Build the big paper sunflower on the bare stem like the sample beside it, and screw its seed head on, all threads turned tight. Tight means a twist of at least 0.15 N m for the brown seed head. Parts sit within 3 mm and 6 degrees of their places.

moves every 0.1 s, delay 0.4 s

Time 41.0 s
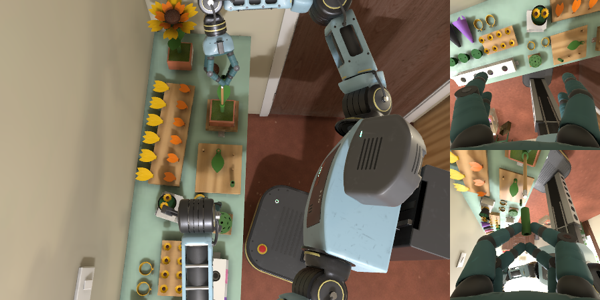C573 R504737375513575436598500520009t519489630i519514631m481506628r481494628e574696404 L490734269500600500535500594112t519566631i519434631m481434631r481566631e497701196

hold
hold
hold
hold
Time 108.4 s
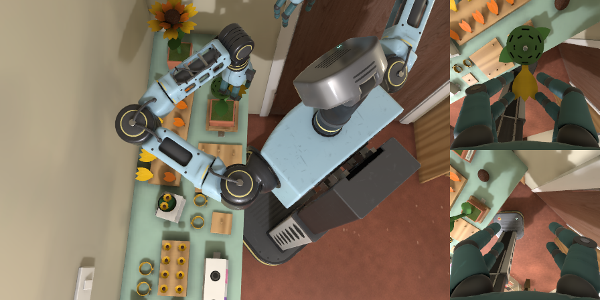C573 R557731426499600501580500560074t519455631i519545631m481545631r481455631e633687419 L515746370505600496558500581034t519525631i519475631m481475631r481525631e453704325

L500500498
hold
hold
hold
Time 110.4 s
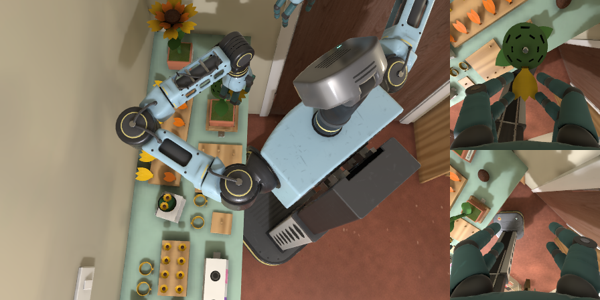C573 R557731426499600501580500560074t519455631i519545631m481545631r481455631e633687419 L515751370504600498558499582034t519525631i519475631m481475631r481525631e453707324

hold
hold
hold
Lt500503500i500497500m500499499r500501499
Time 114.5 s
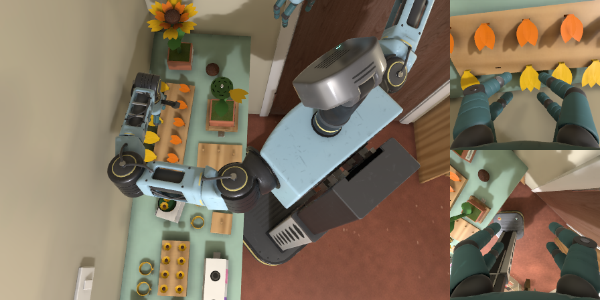C573 R557731426499600501580500560074t519455631i519545631m481545631r481455631e633687419 L443801374493600501482500402040t519528631i519472631m481472631r481529630e446724300

hold
hold
hold
hold
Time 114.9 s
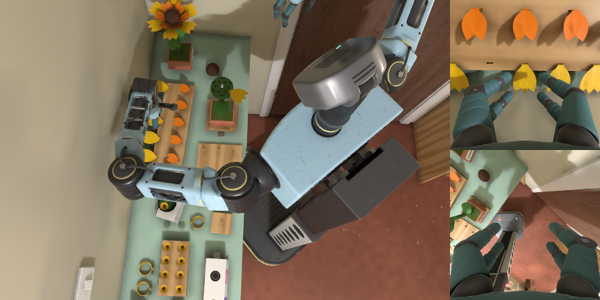C573 R557731426499600501580500560074t519455631i519545631m481545631r481455631e633687419 L442803373493600501487500401040t519528631i519472631m481472631r481529630e446725299

L500505499t500502501i500498500m500498501r500502501
L501511499500500501500
L501515499t500502500i500498500m500498500
L501515499
L500511499
L500506499
hold
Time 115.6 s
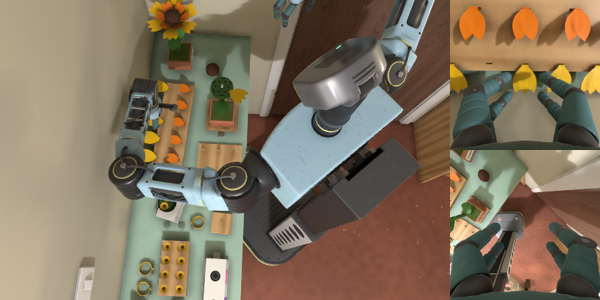C573 R557730426499600501580500560074t519455631i519545631m481545631r481455631e633687419 L442805373492600501486500401044t519530632i519471631m481470632r481530631e446726300

hold
L501500499
hold
hold
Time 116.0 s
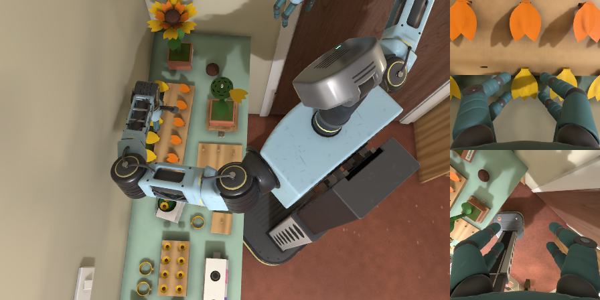C573 R557731426499600501580500560074t519455631i519545631m481545631r481455631e633687419 L442809373492600501486500401045t519531631i519470631m481469631r481531631e447727300

Lt500495500i500505500m500505500r500495500
hold
Lt500495500m500505500r500495500
Lt500498499i500503499r500496499
Li500503499m500503499
Lt500499500i500501500m500502500r500498500
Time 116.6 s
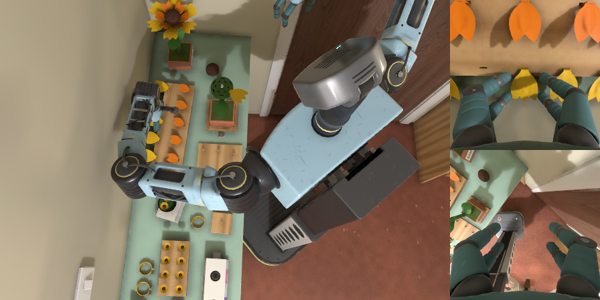C573 R557731426499600501580500560074t519455631i519545631m481545631r481455631e633687419 L442809373492600501486500401039t519527631i519473631m481472631r481528632e447727300

L500496500t500500501
L500490500m500502500
L500484500i500499500
L501479501m500503500r500498499
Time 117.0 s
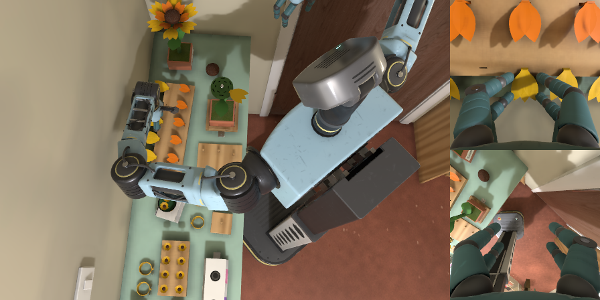C573 R557731426499600501580500560074t519455631i519545631m481545631r481455631e633687419 L442809373492600501486500401033t519525630i519476631m481474631r481526631e447727300

L506474506500502500500
L514469513500504500500r500497499
L525463521499507500500e500485516
L535456526499510499500m500503499
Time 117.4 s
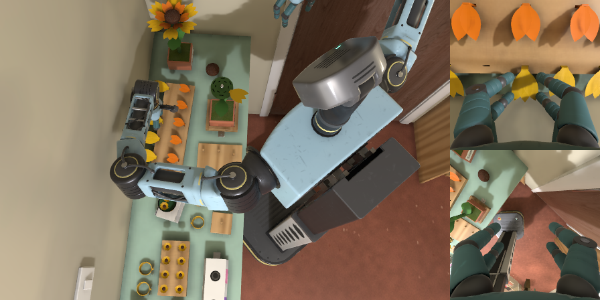C573 R557731426499600501580500560074t519455631i519545631m481545631r481455631e633687419 L442805373492600501486500401034t519525631i519475631m481474631r481526632e446726300

L543450528499513499500
L548445525500514499500
L550443521500513500500r500497499
L551441516500512499500
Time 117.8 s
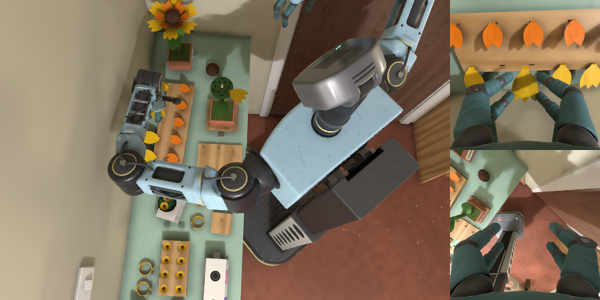C573 R557731426499600501580500560074t519455631i519545631m481545631r481455631e633687419 L448794379492600501480500402034t519525631i519475631m481474632r481526631e446721304

L552441512500512499500r500496499
L551440507500512499500m500503499e507476522
L549442503500513499500
L546445499500512499500
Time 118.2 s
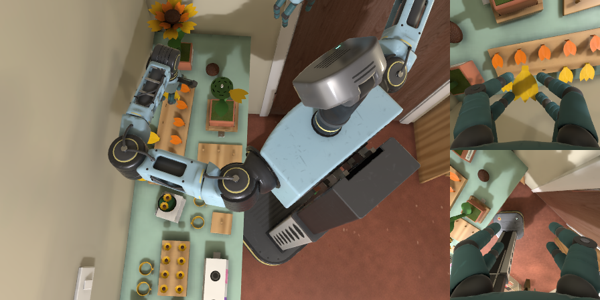C573 R557731426499600501580500560074t519455631i519545631m481545631r481455631e633687419 L465775387493600502465500406034t519525631i519475631m481475631r481526631e447716312

L540453496499511499500
L533462495499510499500r500496500
L525474494499508499500
L517485494500506499500
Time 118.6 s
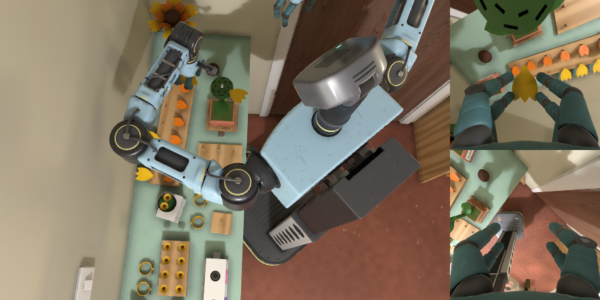C573 R557731426499600501580500560074t519455631i519545631m481545631r481455631e633687419 L481756388494600503452500412034t519525631i519475631m481475631r481525631e450708318

L510495495
L505503497
L502506498
L500506499
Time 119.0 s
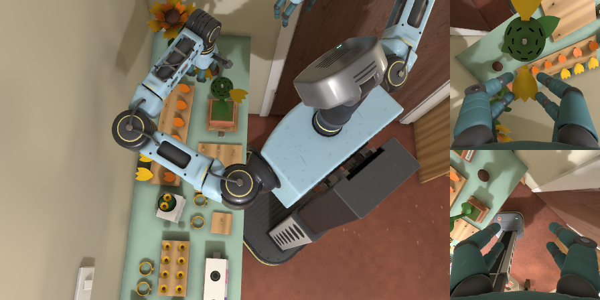C573 R557731426499600501580500560074t519455631i519545631m481545631r481455631e633687419 L491746387495600503444500417034t519525631i519475631m481475631r481525631e452704322

hold
Lm500504500
hold
Lr500497499
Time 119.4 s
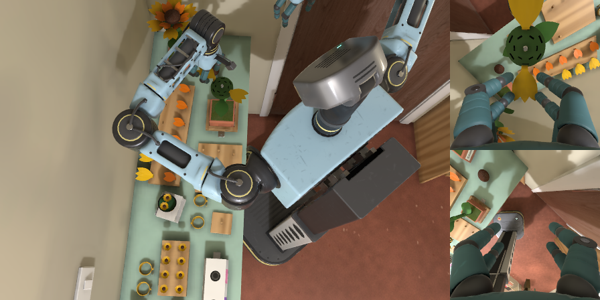C573 R557731426499600501580500560074t519455631i519545631m481545631r481455631e633687419 L492747386495600503443500418034t519525631i519475631m481475631r481525631e452705322

hold
hold
L500500498
L500501497
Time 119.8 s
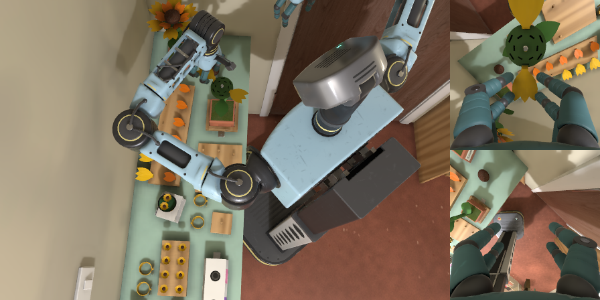C573 R557731426499600501580500560074t519455631i519545631m481545631r481455631e633687419 L492747387495600503443500418034t519525631i519475631m481475631r481525631e452705322

L500502497
L500503497
L500504498
L500505499
L500507499500501500500m500503499
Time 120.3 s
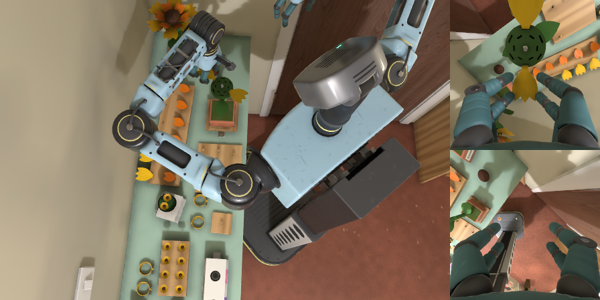C573 R557731426499600501580500560074t519455631i519545631m481545631r481455631e633687419 L492748386495600503443500418034t519525631i519475631m481475631r481525631e452705322

L500508499
L500507499
L500506499500501499500
L500504498
